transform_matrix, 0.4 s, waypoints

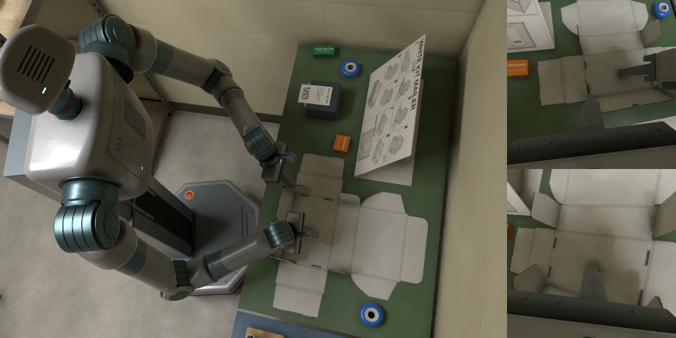R 514 -141 17, 28 24 -93, -21 -93 -30, 0. L 477 0 94, 28 -21 -94, -27 -95 13, 0. Camera 573 -472 1483, -15 36 -92, 98 -3 -17
right matrix: 0.937 -0.210 0.280 0.514 -0.280 -0.930 0.239 -0.141 0.210 -0.303 -0.930 0.017; gripper: 0.000
left matrix: 0.921 -0.270 0.280 0.477 -0.215 -0.954 -0.211 0.000 0.324 0.134 -0.937 0.094; gripper: 0.000

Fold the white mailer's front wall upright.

right matrix: 0.941 -0.213 0.264 0.510 -0.278 -0.930 0.239 -0.140 0.195 -0.299 -0.934 0.011
left matrix: 0.959 -0.262 0.106 0.517 -0.242 -0.955 -0.171 -0.009 0.146 0.139 -0.980 0.081
